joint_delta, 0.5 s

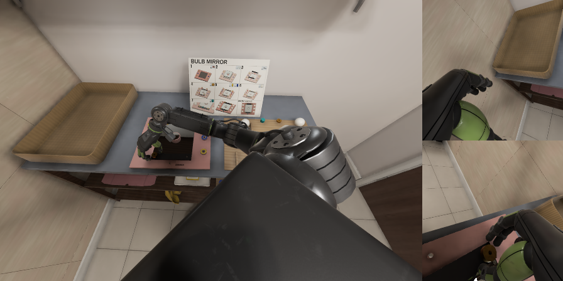R joints 38 25 -40 85 68 -75 -47, 489 -82 45, 1 0 -100, 17 98 0, 36, tips 15 21 124, 24 73 125, 7 72 125, -10 40 66, -22 40 59. L joints 114 62 -73 111 86 -97 48, 442 274 450, 0 0 -100, -100 0 0, 96, tips 15 12 123, 21 -106 124, 4 -106 125, -13 -107 122, -28 -104 102. Torso joints 461. Base. Head -44 55. Camera 75 -49 619, 41 -40 -82, -69 -72 0

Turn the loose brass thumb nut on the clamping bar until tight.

R509481492487490503507495t500502500i500498500m500499501r500500501l500500500 L501501501501501499501500 B500500500 E501500
